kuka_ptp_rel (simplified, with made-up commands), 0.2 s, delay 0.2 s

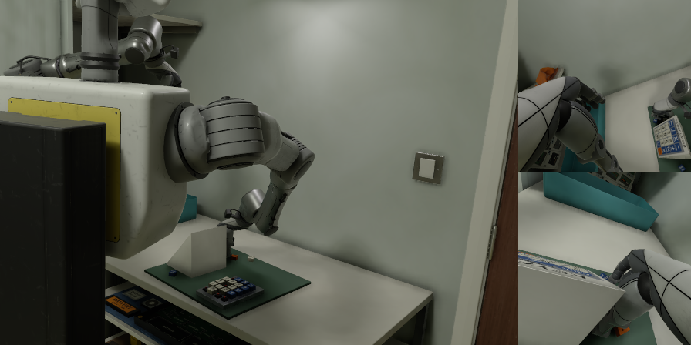R joints 79 17 -131 50 20 20 105, 730 33 24, -16 14 -98, 66 75 0, 13, tips 16 30 123, 18 72 124, 7 47 80, -11 43 72. L joints 80 60 -45 128 72 -103 79, 591 160 493, 0 0 -100, -100 0 0, 104, tips 9 10 133, 25 -112 135, 6 -113 135, -11 -113 131. Torso joints 827. Base. Camera -667 -537 621, 93 30 -20, 32 -94 7

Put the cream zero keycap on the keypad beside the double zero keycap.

R: PTP_REL {A1 -0.01, A2 0.11, A3 0.07, A4 0.13, A5 -0.04, A6 -0.05, A7 -0.06}
R: GRIP(12.9)
